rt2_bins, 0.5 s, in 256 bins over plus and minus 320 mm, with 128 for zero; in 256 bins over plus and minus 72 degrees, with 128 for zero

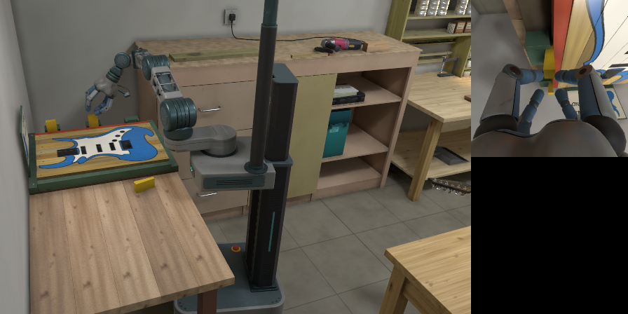R 590 -363 957, 56 17 -81, 42 78 45, 39, tips 0 -29 156, 27 0 156, 0 29 157, -29 0 157. Base. Camera 283 1530 1770, -16 -86 -49, -99 16 6

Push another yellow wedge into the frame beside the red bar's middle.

0 129 128 128 107 147 125 220 128 131 128 129 128 128 128 125 128 131 128 128 128 128 128
